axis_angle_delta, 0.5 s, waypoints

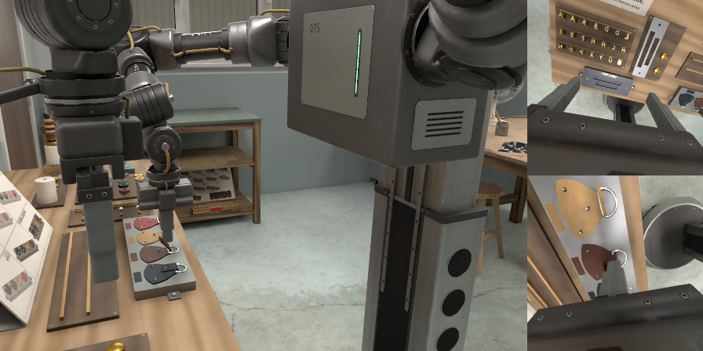R 395 -215 51, 0 0 -100, -100 4 0, 0. L 535 249 272, 0 0 -100, 0 -100 0, 110. Base. Camera 539 655 450, -38 -88 -29, -92 39 1

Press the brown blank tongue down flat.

right position: 0.6 0.0 -1.4; rotation: 0.44 -0.71 -0.55 0.1
left position: 0.0 0.0 0.0
base: 0.0 0.0 0.0
